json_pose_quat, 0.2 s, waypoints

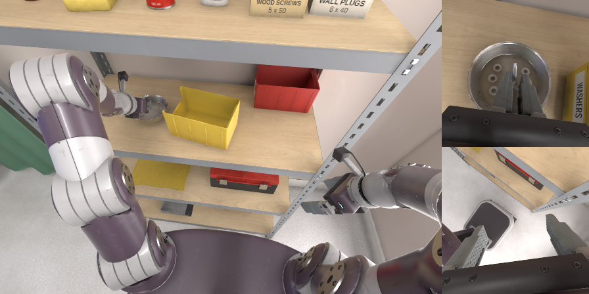R 266 -223 90, 27 29 -92, 73 -69 0, 94. L 565 375 69, 72 -3 -69, -4 -100 0, 14. Camera 14 11 610, 58 8 -81, 13 -99 0
{"right": {"position": [0.266, -0.223, 0.090], "rotation": [0.082, -0.899, -0.388, -0.187], "gripper": 0.094}, "left": {"position": [0.565, 0.375, 0.069], "rotation": [0.007, 0.919, -0.019, 0.393], "gripper": 0.014}}

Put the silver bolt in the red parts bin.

{"right": {"rotation": [0.082, -0.899, -0.388, -0.188]}, "left": {"position": [0.562, 0.371, 0.091], "gripper": 0.000}}
